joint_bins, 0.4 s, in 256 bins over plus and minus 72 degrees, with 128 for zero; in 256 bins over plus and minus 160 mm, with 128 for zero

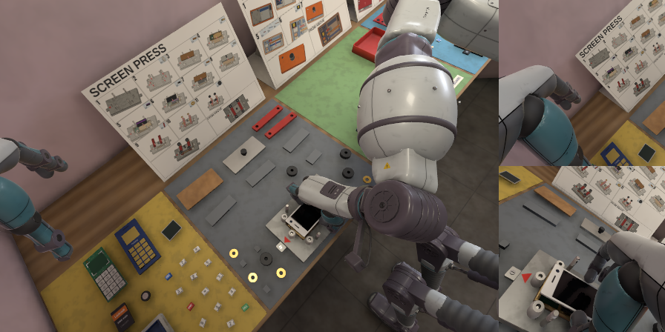R joints 132 -2 -97 123 59 -104 124, 476 241 40, 4 0 -100, 100 0 4, 30, tips 24 24 136, 24 94 139, 9 56 78. L joints 20 108 31 89 113 -67 -10, 704 582 326, 0 0 -100, -95 30 0, 119, tips 21 14 152, 30 -130 154, 6 -130 154. Torso joints 280. Camera 395 442 648, 41 -26 -88, -68 -72 -10

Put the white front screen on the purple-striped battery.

124 125 127 130 118 119 129 32 128 128 128 128 128 128 128 128 128 128 128 128 128 128 128 128 255 128 128 128 128 128 128 128 128 128 127
